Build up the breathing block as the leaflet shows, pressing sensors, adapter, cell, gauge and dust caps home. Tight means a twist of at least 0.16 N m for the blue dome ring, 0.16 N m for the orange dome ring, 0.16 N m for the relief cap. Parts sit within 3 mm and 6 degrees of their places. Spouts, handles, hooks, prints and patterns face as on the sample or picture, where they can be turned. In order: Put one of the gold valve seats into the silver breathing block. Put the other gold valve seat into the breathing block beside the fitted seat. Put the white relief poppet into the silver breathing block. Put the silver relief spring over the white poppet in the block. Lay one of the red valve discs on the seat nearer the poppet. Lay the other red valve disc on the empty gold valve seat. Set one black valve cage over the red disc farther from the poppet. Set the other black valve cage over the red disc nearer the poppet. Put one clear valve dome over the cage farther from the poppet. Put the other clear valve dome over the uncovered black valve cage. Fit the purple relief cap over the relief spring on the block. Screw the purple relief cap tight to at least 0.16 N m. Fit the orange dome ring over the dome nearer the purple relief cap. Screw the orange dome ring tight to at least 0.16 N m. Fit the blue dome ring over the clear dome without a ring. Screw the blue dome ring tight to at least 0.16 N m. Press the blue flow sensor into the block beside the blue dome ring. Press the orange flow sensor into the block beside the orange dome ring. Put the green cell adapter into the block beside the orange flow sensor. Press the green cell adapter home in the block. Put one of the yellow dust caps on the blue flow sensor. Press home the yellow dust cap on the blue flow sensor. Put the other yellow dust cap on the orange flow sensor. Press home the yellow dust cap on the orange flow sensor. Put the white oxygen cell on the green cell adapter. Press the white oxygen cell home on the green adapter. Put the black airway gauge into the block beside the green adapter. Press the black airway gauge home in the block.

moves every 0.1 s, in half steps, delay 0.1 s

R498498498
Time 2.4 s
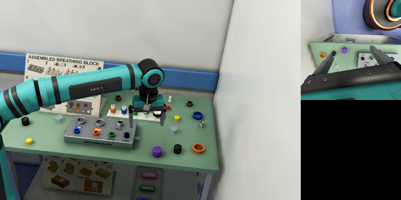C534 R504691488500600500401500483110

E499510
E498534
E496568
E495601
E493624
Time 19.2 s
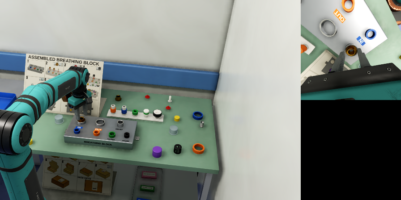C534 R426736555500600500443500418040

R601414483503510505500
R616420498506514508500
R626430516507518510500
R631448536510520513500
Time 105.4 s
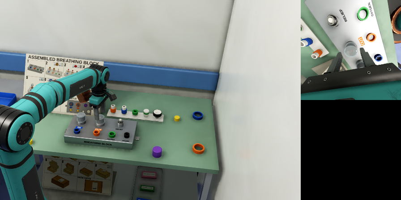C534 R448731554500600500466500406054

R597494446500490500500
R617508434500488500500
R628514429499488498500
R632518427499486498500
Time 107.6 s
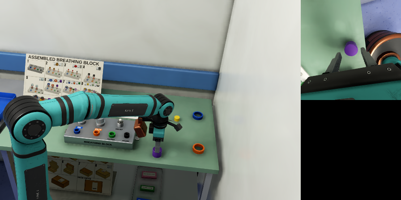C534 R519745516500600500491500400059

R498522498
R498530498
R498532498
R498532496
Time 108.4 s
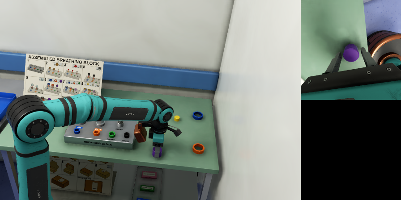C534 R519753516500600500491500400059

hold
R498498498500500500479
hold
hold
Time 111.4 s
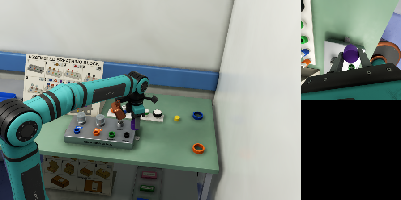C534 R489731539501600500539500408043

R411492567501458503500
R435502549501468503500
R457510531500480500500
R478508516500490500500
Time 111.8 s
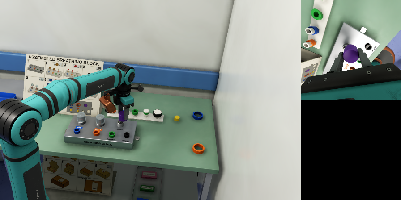C534 R475729550500600500561500420043

hold
R494500501
hold
hold
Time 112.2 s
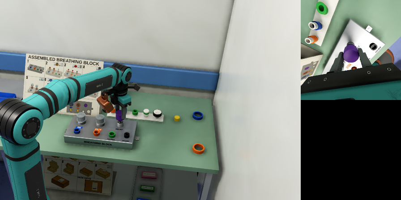C534 R472730553500600500564500423043

hold
R500504500
R500512500
R500522500
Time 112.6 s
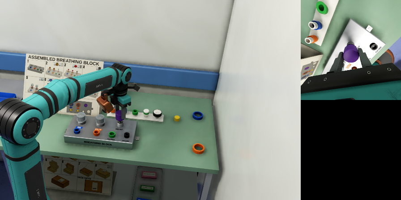C534 R472731553500600500564500423043

R500526497
R500528497
R500526497
R498520499
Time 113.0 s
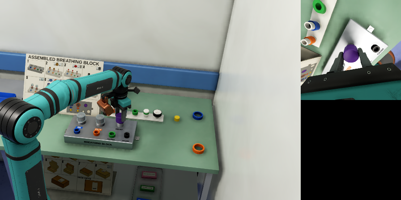C534 R473735553500600500564500423043

R498514499
hold
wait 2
R498502499500530500500
R500502497500564500500
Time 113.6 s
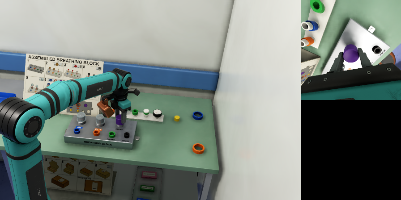C534 R473737553500600500564500423043

R498502496502600501500
R498502496503624499500
R497502497500638500500
R499502498502644501500
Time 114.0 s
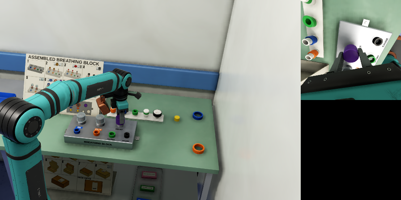C534 R473737553500600500526500403043

R498502496502646500500
R497502496502646500500
R497502497502646499500
R498502497502646499500
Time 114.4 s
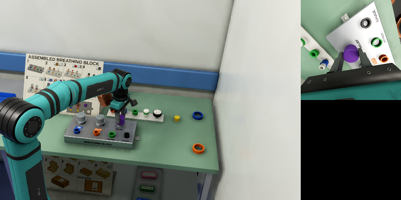C534 R473737552500600500449500414043

R497502497501646499500
R497502498501646498500
R496502498501646498500
R497502497500646500500
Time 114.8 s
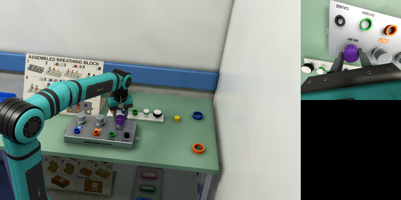C534 R472737552500600500403500476043

R498500498500646500500
R498500498500646500500
R497500499499646498500
R497500499499646498500
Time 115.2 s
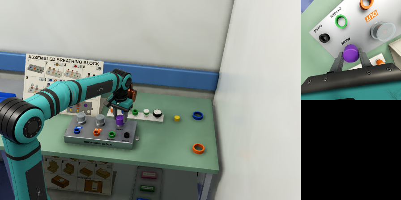C534 R472738552500600500415500553043

R499500499500646500500
R498500499500644500500
R498500499500644500500
R498500500500646500500
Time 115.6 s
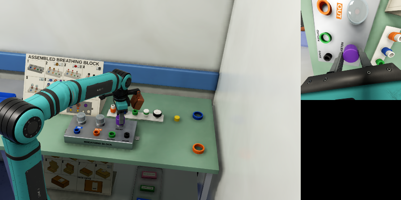C534 R472738553500600500478500598043

R498500498500646500500
R500500498500646500500
R499500498500646500500
R499500498500646500500
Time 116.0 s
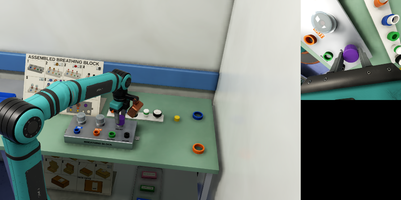C534 R472738553500600500555499584043

R499500499500646500500
R499500497500642500500
R499500497500626500500
R498500498500602500500
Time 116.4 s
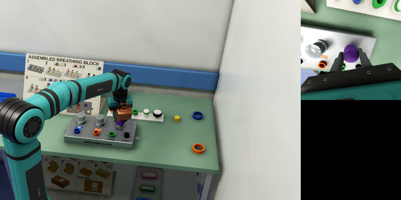C534 R472738553500600500598499520043

R498500498500566500500
hold
R500500498500514500500
hold
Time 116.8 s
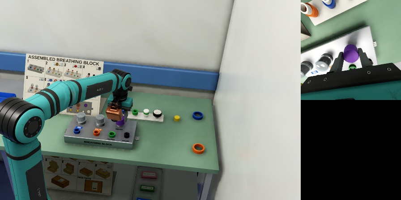C534 R472738553500600500597500475043

hold
hold
R499500498500500500512
hold
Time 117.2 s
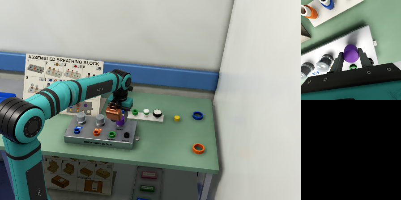C534 R472738553500600500596500473043

hold
R497496497
R497496497500484500500
R497498497500456500500
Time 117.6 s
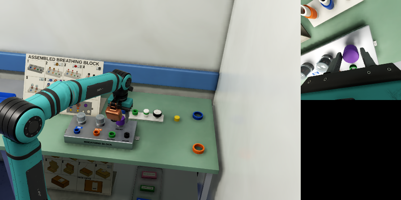C534 R472738553500600500596500473055

R499498496500422500500
R499498496500394500500
R498498498500376500500
R498498498500366500500
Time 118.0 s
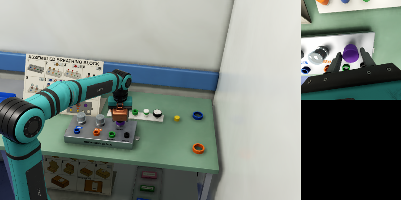C534 R472738552500600500599500515055

R498498500500362500500
R499496497500362500500
R498496499500362500500
R497496497500362500500
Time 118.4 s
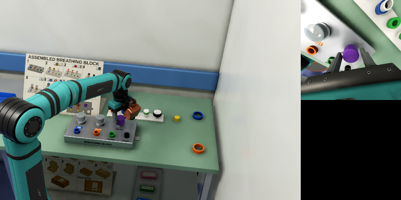C534 R472738553500600500562500579055

R499498498500362500500
R499498498502362499500
R500498498502362500500
R498498498502362500500
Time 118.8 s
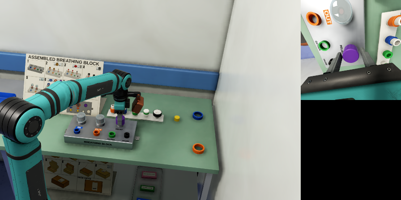C534 R472738553500600500490500600055

R498498498500362500500
R499498497500362500500
R499496497500362500500
R497496497500362500500
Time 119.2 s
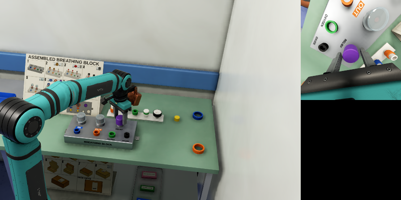C534 R472738553500600500424500565055

R498496497500362500500
R499498498500362500500
R500498498500362500500
R500498498500362500500
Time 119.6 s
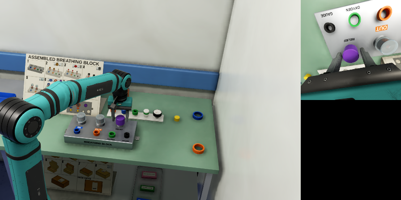C534 R472738553500600500400500495055

R498498498500362500500
R499496497500362500500
R498496499500372500500
R498496499500390500500
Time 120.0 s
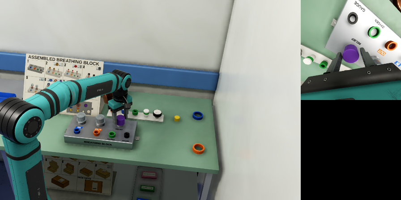C534 R472738553500600500431500427055

R499498498500420500500
R499498498500454500500
R499498498500480500483
hold
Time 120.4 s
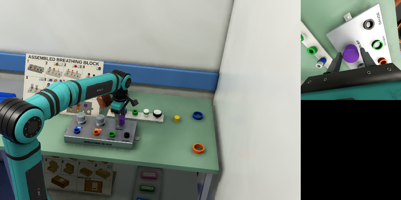C534 R472738553500600500468500405053

hold
hold
R497498499500516500493
R497498499500544500504
R497498499500578500500
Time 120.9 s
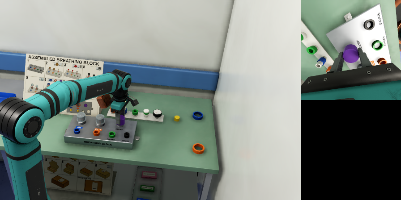C534 R472738553500600500466500406043

R499498498501608502500
R499498498501626502500
R499498498501634502500
R499496499501636501500
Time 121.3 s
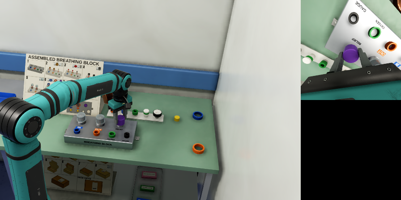C534 R472738553500600500420500440043

R498496499502638501500
R499496497502638501500
R498496498502638500500
R498496498502638500500
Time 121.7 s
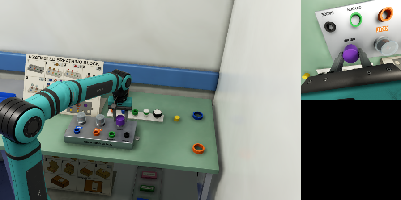C534 R472738553500600500401500511043

R498496498500638500500
R499496498500638500500
R499496498501638502500
R499496499501638501500
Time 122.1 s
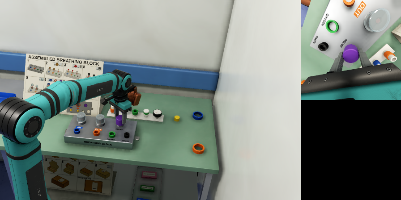C534 R472739553500600500436500576043

R498496499502638501500
R499496497502638501500
R498494498502638500500
R498494498502638500500
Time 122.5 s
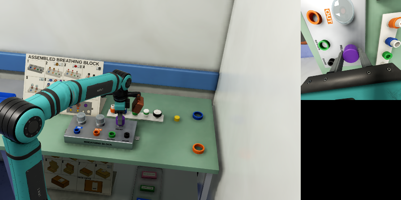C534 R472739553500600500506500600043

R500494498502638500500
R499494498502638499500
R499494498502640499500
R499494499500640500500
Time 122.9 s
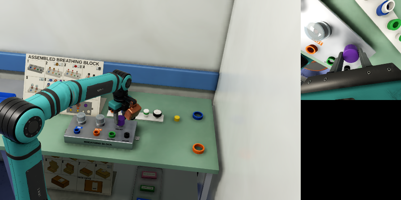C534 R472739553500600500573500568043

R500494497500638500500
R499494497500628500500
R499494498500610500500
R498494498500580500500
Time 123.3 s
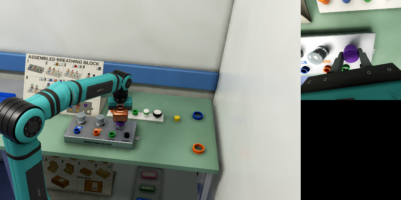C534 R472739553500600500600500500043

R498494498500546500500
hold
hold
hold
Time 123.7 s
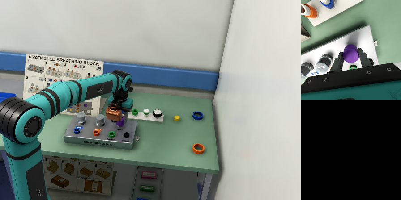C534 R472739553500600500596500474043

hold
hold
hold
R498492499
R498490499
hold
hold
R498488499500500500512
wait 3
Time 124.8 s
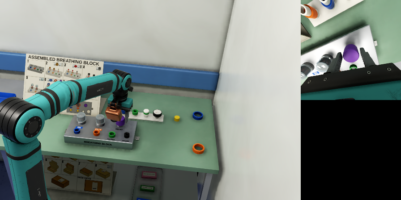C534 R472738553500600500596500473055

R499502498500488500500
R499502496500460500500
R499502496502426499500
R500502498502396500500
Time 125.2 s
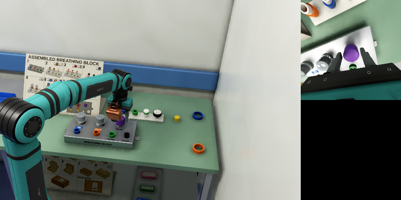C534 R472738553500600500598500479055

R498500498500376500500
R498498498500366498500
R498498498500362498500
R499496497501362498500
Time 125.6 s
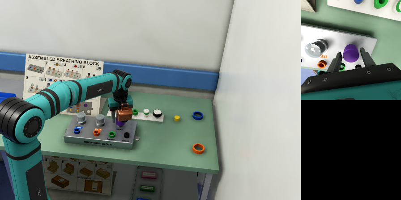C534 R472738553500600500592500540055

R498496499500362500500
R499496499500362500500
R499498498500362500500
R498498496502362499500
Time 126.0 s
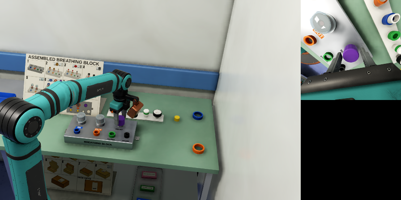C534 R472738553500600500539500592055

R497498496502362500500
R498498498502362500500
R498498498500362498500
R499498497501362498500
